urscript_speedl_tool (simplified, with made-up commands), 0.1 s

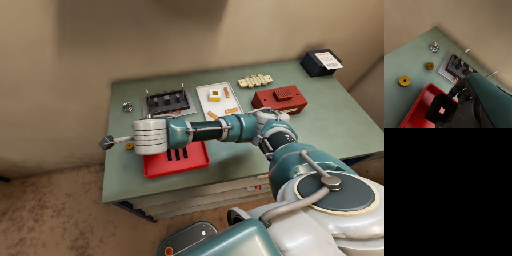R -126 525 288, 0 100 0, -21 0 98, 27, tips 15 17 124, 15 74 125, 6 45 63, -10 42 56, -22 42 51. Base. Head -24 57. Camera 604, 0 84 54, 100 0 0

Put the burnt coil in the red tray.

speedl(in_tool([0.019, -0.080, 0.111, 0.00, 0.00, 0.00]), a=5)
rq_move(224)
set_thumb([0.000, 0.000, 0.000])
set_index([0.000, 0.000, 0.000])
set_middle([0.000, 0.000, 0.000])
set_ring([0.000, 0.000, 0.000])
set_little([0.000, 0.000, 0.000])
set_base([0.000, 0.000, 0.00])
set_head([0.00, 0.00])
